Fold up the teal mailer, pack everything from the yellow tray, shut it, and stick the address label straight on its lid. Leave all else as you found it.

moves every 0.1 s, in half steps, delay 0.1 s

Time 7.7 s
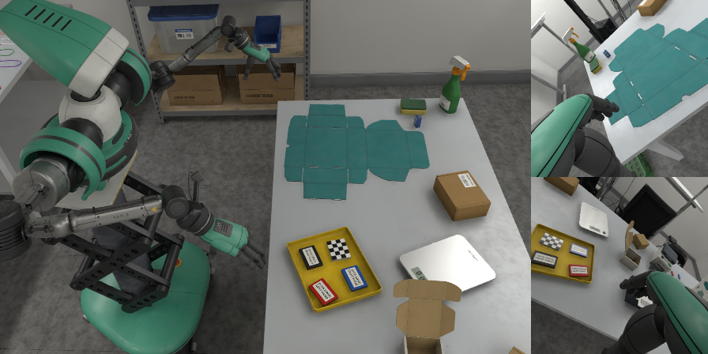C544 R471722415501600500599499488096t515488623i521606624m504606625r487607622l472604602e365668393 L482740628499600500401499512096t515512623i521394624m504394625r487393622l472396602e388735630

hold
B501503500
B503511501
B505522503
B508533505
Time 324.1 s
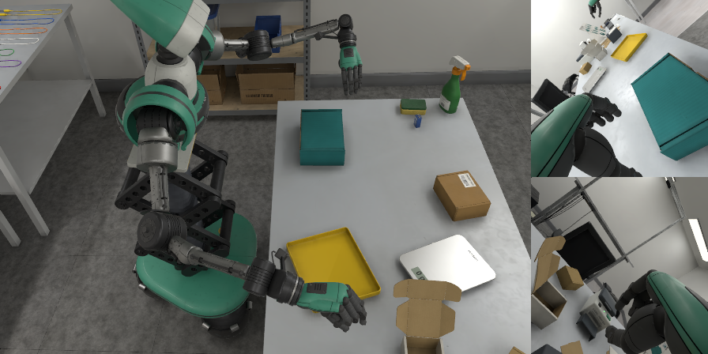C544 R532729372551577462584446502013t515527624i515567625m506544575r490540566l479539560e423726437 L560749619508598482504518598084t515503625i521404626m504404625r487404622l473404607e480720651

R455482443487510501500
R470490462490508501500
R485494481
hold
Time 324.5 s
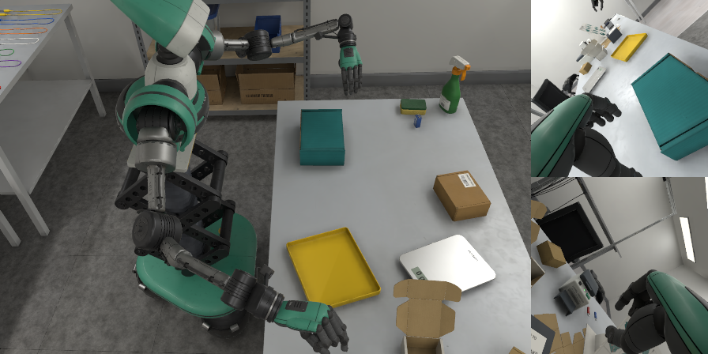C544 R521725358547574451585447501013t515527624i515567625m506544575r490540566l479539560e421724436 L560749619508598482504518598084t515503625i521404626m504404625r487404622l473404607e480720651

hold
hold
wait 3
R500500503
hold
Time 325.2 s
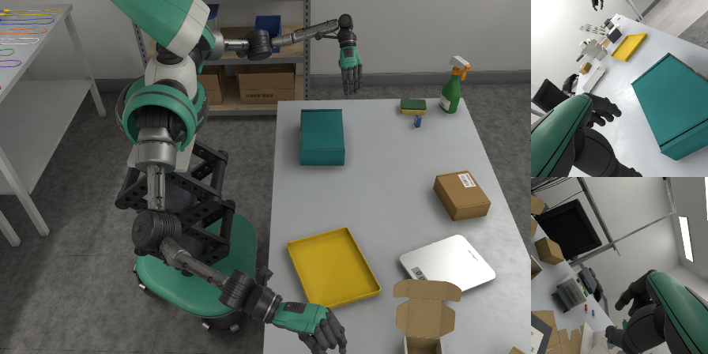C544 R521725358546573450585447501013t515527624i515567625m506544575r490540566l479539560e420724436 L560749619508598482504518598084t515503625i521404626m504404625r487404622l473404607e480720651

hold
hold
R500532500
R499564499
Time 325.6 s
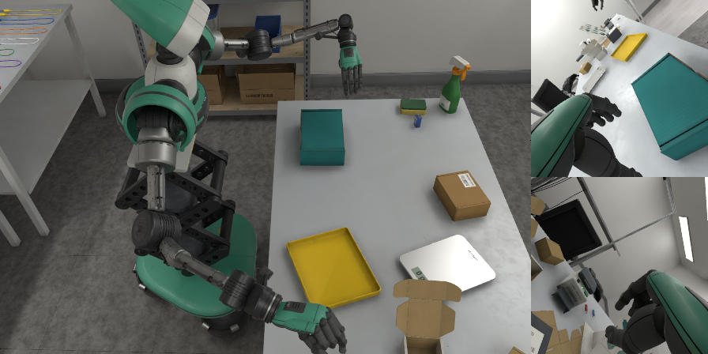C544 R521725358546573450585447501013t515527624i515567625m506544575r490540566l479539560e420724436 L560749619508598482504518598084t515503625i521404626m504404625r487404622l473404607e480720651

R499584499
R499580499
R500580500
R499574501
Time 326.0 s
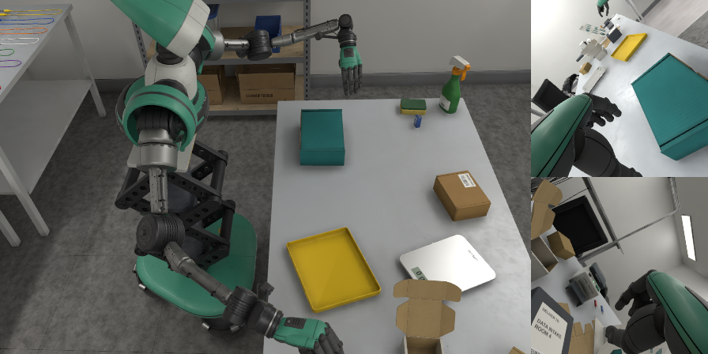C544 R521742358546573450585447501013t515527624i515567625m506544575r490540566l479539560e421730439 L560749619508598482504518598084t515503625i521404626m504404625r487404622l473404607e480720651

R499546501
R500518500
hold
hold
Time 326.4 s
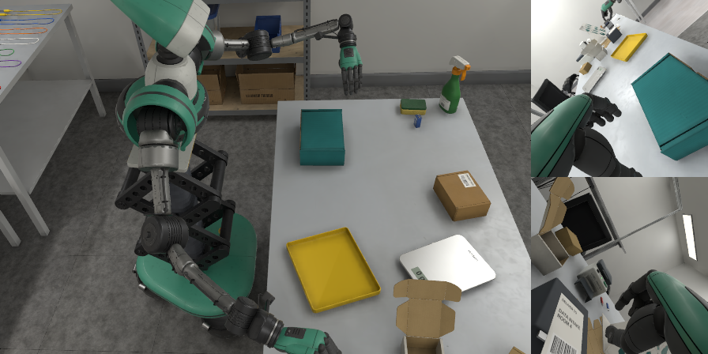C544 R521750358546573450585447501013t515527624i515567625m506544575r490540566l479539560e423734442 L560749619508598482504518598084t515503625i521404626m504404625r487404622l473404607e480720651

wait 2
R486520502500502500500
R470540503
R463554504500504500500
R467548503500504500500
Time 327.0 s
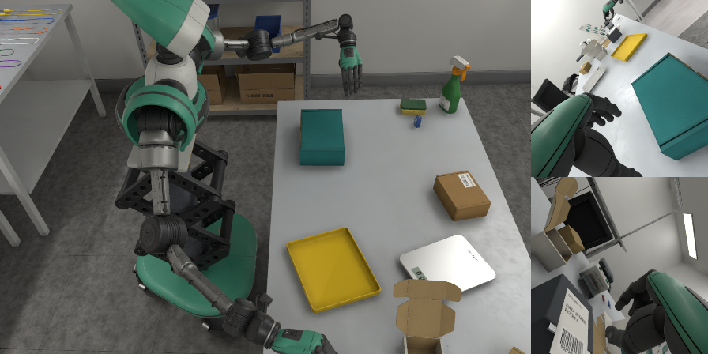C544 R518754358546574450585447500013t515527624i515567625m506544575r490540566l479539560e421736443 L560749619508598482504518598084t515503625i521404626m504404625r487404622l473404607e480720651

R473548503
R480546502500502500500
R489542502
R497532500
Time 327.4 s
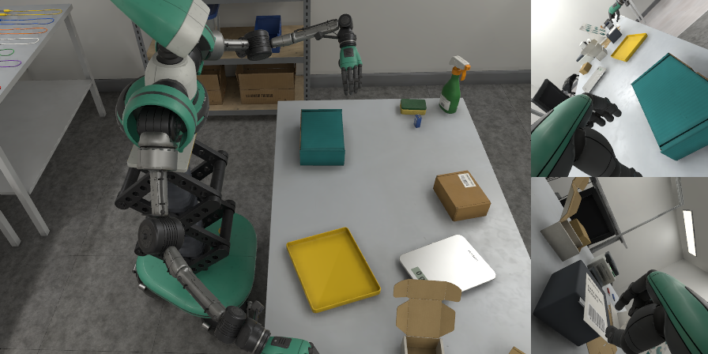C544 R512764359545573449585447498013t515527624i515567625m506544575r490540566l479539560e418741447 L560749619508598482504518598084t515503625i521404626m504404625r487404622l473404607e480720651

R506522500
R513514499
R518506499
R521500499t500502500i500498500
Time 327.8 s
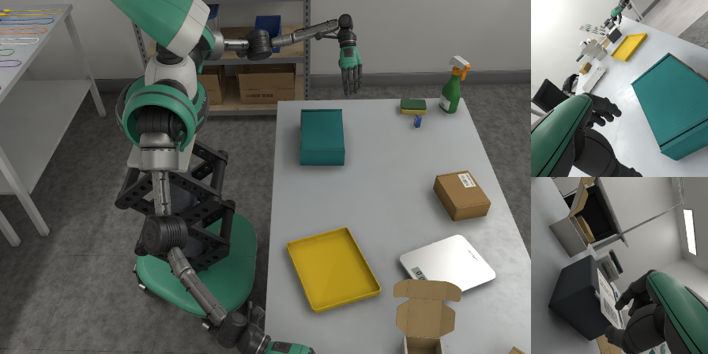C544 R513770359545573449585447498013t515527624i515567625m506544575r490540566l479539560e421743448 L560749619508598482504518598084t515503625i521404626m504404625r487404622l473404607e480720651

R511496500t500505499i500496499m500500499r500500499
R500492500t500502500i500499500r500500499
R494490500t500503499i500497499
R493490501t501509498i501491498m500500498r500500498l500500498
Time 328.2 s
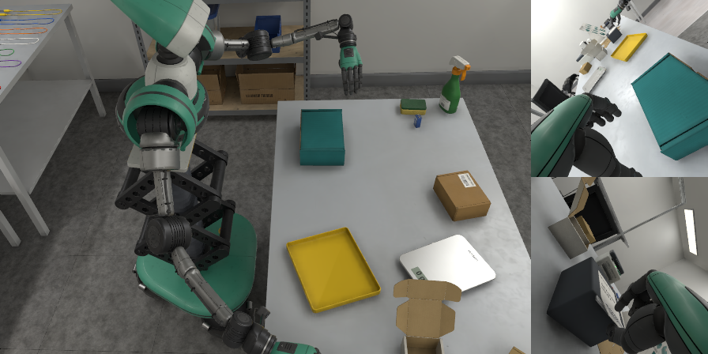C544 R516769359545573449585447498009t515530624i515564625m506544574r490540566l479539560e422742448 L560749619508598482504518598084t515503625i521404626m504404625r487404622l473404607e480720651

R493492501t500503500i500497500m500500501r500500501l501500500
R494492500t500501501i500499501m500500501r500500501
R497494500t500503499i500497499m500500501r500500501l501500500
Rt500498501i500501501l500500501
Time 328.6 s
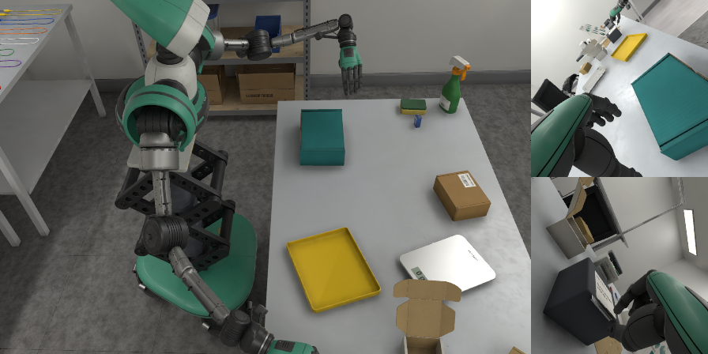C544 R514767359545573449585447498003t515534624i516560625m506544574r490540566l479539559e421742447 L560749619508598482504518598084t515503625i521404626m504404625r487404622l473404607e480720651

Rt500505499i500495499l500500499
Rt501511497i502490497m500500497r500500497l500500498
Rt500502501i500498501m500500501r500500501l500500501
Rt500500502i500501502m500500501r500500501l500500501
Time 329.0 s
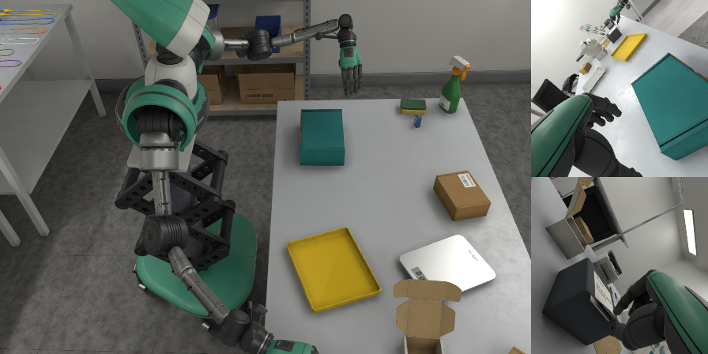C544 R514767359545573449585447498000t516538623i516555624m506544573r490540565l479539559e421742447 L560749619508598482504518598084t515503625i521404626m504404625r487404622l473404607e480720651

Rt499500500i500499500m500500501r500500501l500500501
Rt502516494i503484493m500500497r500501498l500500498
Rt503526488i505474487r500500497l501500497
Rt503525489i505475488m500500497r500500497
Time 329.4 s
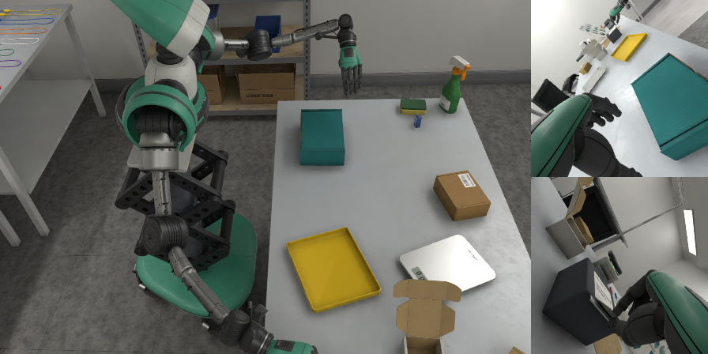C544 R514767359545573449585447498000t515540623i517554624m506544573r490540565l479539559e421742447 L560749619508598482504518598084t515503625i521404626m504404625r487404622l473404607e480720651

Rm500500497r500500497l501501497
Rm500500497r500500497
R497502500m500500497r500500497l500500498
Ri505476487m500500497r500500497l500500498
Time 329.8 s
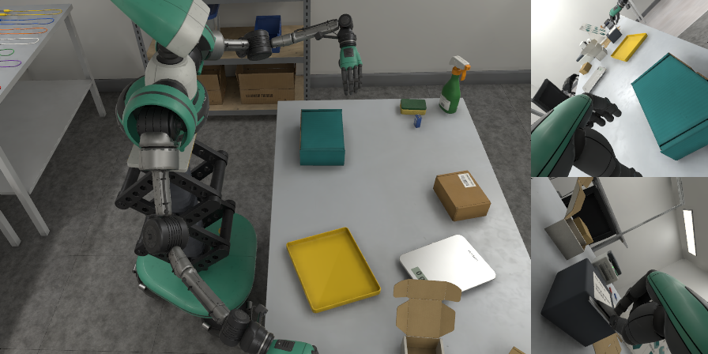C544 R514767359545573449585447498000t516542623i517553625m506544569r490540561l479540555e421742447 L560749619508598482504518598084t515503625i521404626m504404625r487404622l473404607e480720651

R499500501m500500497l500500498
R503490500m500500497r500501497l500501498
R506478500e492486488
R508468500m500501497l500501498
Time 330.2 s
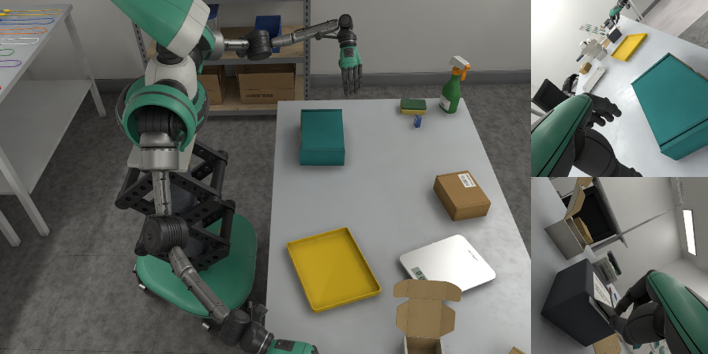C544 R515766359545573449585447498000t516542623i517553624m507544566r490540558l479540553e421742447 L560749619508598482504518598084t515503625i521404626m504404625r487404622l473404607e480720651

R510462499
R513460499r499501499l500501499
R516456499
R520454501
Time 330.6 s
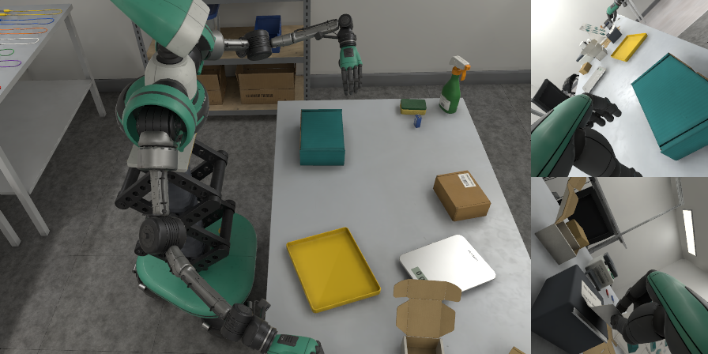C544 R517760359545573449585447498000t515544623i517552624m507545563r490541557l478541551e420738445 L560749619508598482504518598084t515503625i521404626m504404625r487404622l473404607e480720651

R521448499t504521490r500502499
R523444498
R524440499
R523434501
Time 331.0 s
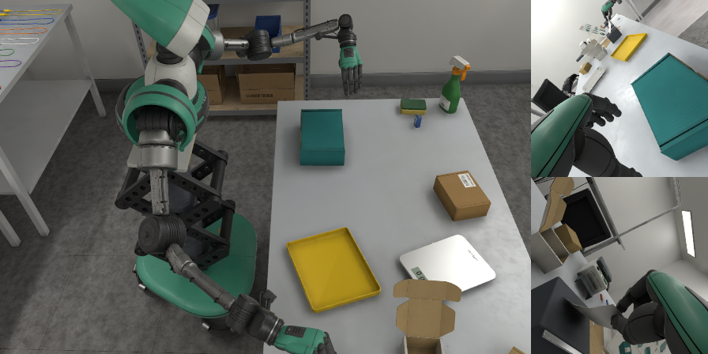C544 R521750358545573449585447498000t514544623i517552624m507545563r490543556l478542551e421734442 L560749619508598482504518598084t515503625i521404626m504404625r487404622l473404607e480720651

R518432499
R510454499
R503480500
hold
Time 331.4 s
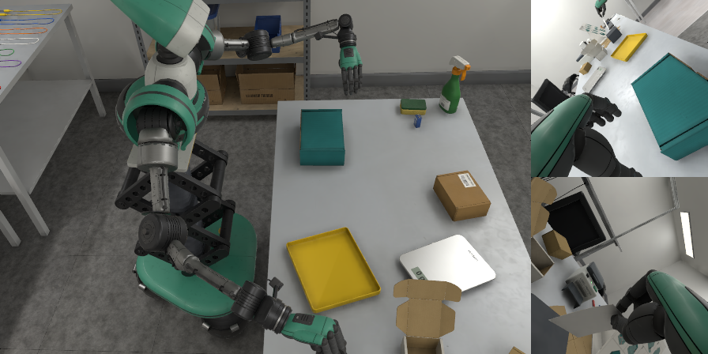C544 R525737358545573449585447498000t514544623i517552624m507545563r490543556l478542551e423729438 L560749619508598482504518598084t515503625i521404626m504404625r487404622l473404607e480720651

hold
R500472500
R500442500
R500422500
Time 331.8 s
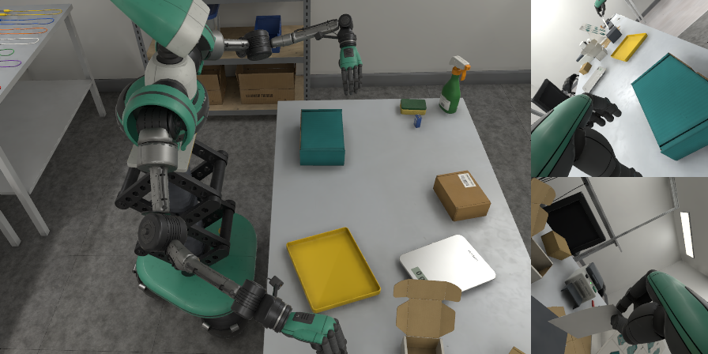C544 R525736358545574449585447498000t514544623i517552624m507545563r490543556l478542551e423728438 L560749619508598482504518598084t515503625i521404626m504404625r487404622l473404607e480720651

R499430501
R500454500
hold
hold
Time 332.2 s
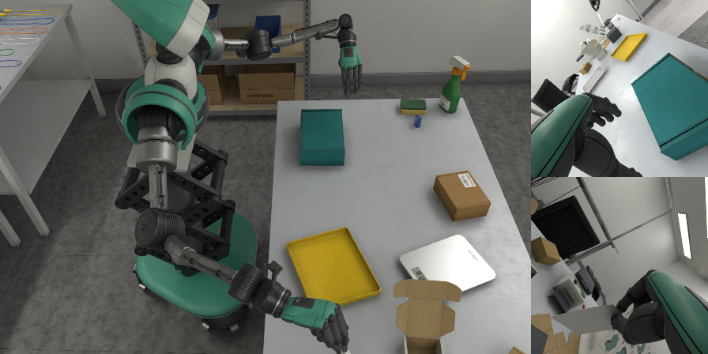C544 R525722358545573449585447498000t514544623i517552624m507545563r490543556l478542551e423723435 L560749619508598482504518598084t515503625i521404626m504404625r487404622l473404607e480720651

hold
hold
B498504498
B496510495
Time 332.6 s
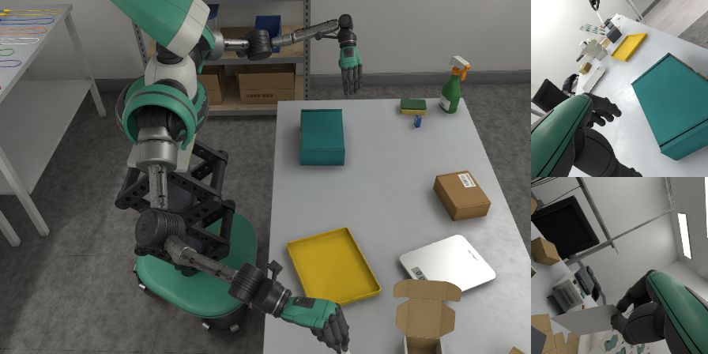C544 R525722358545573449585447498000t514544623i517552624m507545563r490543556l478542551e423722435 L560749619508598482504518598084t515503625i521404626m504404625r487404622l473404607e480720651

B493519491
B490526488
R498492507t505521490 B486534485
B484540483
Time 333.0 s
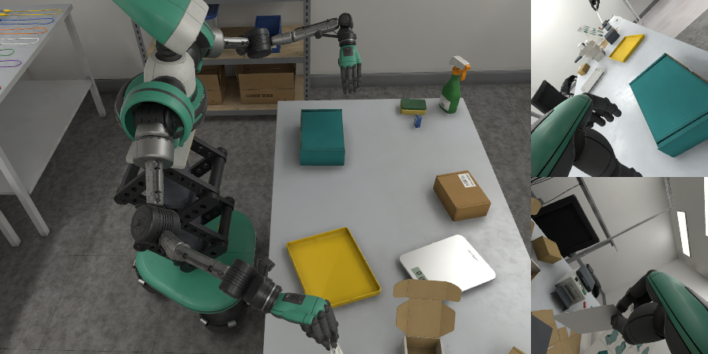C544 R518723362544574448585447496000t514544623i517552624m507545563r490543556l478542551e418722442 L559749622507598482506517598084t515503625i521404626m504404625r487404622l473404607e480720656

B482545480
B480549477
B479552476
B479555475
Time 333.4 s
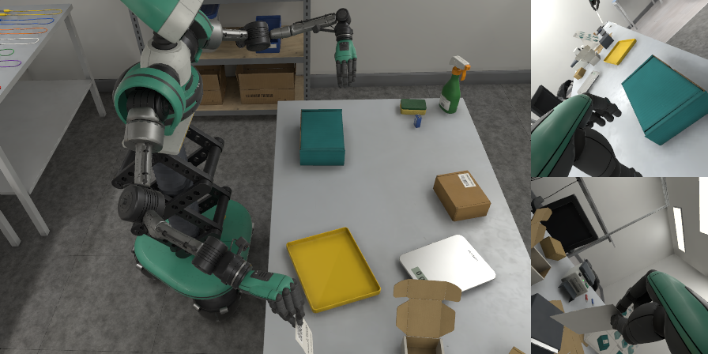C544 R501723375541573446584447491000t515543623i517552624m507545563r490543556l478542551e406722459 L556749632506598482512517598084t515503625i521404626m504404625r487404622l473404607e479720670

B478556475
B478556474
B479554475
B480552476
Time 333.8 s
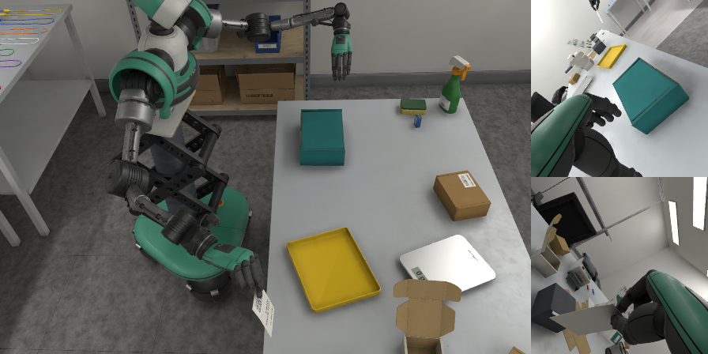C544 R480722392537573443584447485000t515543623i517552624m507545563r490543556l478542551e391722483 L554749645505598481519518597084t515503625i521404626m504404625r487404622l473404607e479720688

B481548478
B482544480
B485538483
B487532486
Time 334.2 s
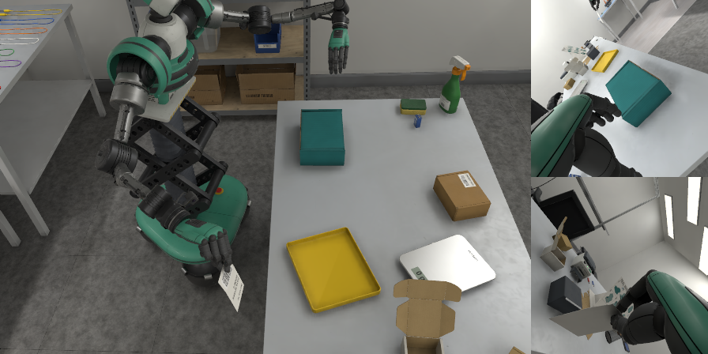C544 R463722408533573440582447480000t515543623i517552624m507545563r490543556l478542551e380723505 L552749656504598481525518595084t515503625i521404626m504404625r487404622l473404607e481720704

B490524489
B493516492
B497508496
hold
